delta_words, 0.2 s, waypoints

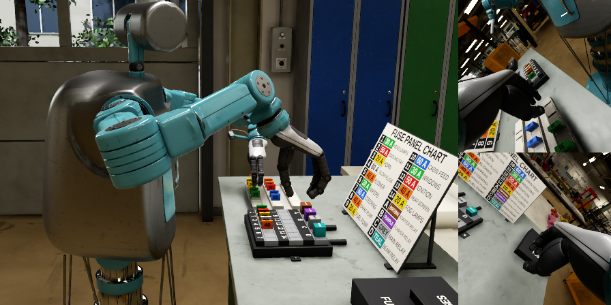R 144 313 967, 0 100 0, 100 0 7, 27, tips 15 26 124, 21 68 126, 4 68 125. L 88 476 1556, 2 98 -17, -7 17 98, 14, tips 15 -33 124, 21 -61 125, 4 -62 125. Base. Camera 559, 0 24 97, 100 -1 0

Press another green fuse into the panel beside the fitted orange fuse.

R right 0 tipaway 0t500500500i500500500m500500500 L left 1 down 18 away 31 tipaway 0 close 1t500500500i500500500m500500500 B500500500
